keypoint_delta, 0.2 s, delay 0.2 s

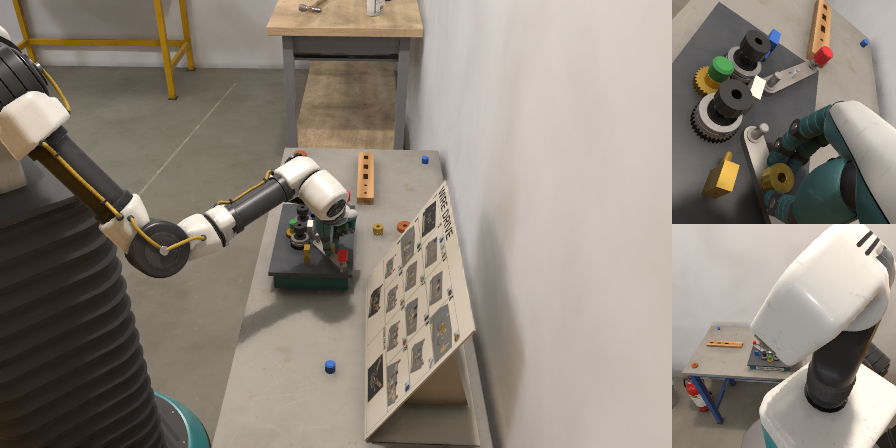R -17 812 1091, 0 100 0, 21 0 98, 16, tips 14 31 124, 25 63 125, 6 62 125, -10 41 57, -21 41 52. Base. Camera 1696, 0 57 82, 100 0 0

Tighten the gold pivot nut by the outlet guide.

R500500500501499517500499486t505531486i497484494m500486494r499502498l500501498
